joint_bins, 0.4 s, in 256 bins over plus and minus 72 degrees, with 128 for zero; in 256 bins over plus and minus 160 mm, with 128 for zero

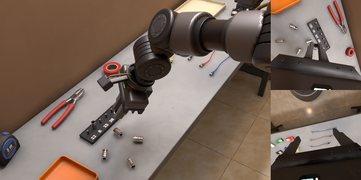R joints 144 -13 -136 88 -28 54 -160, 497 32 942, 0 0 -100, 0 100 0, 110. L joints -43 139 24 88 -43 12 2, 643 498 880, 45 12 -89, 69 -67 26, 17. Torso joints 523. Camera 245 907 1429, 48 -59 -65, -80 -59 -6

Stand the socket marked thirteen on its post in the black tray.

128 128 128 128 128 128 128 255 115 133 141 131 114 88 128 0 128
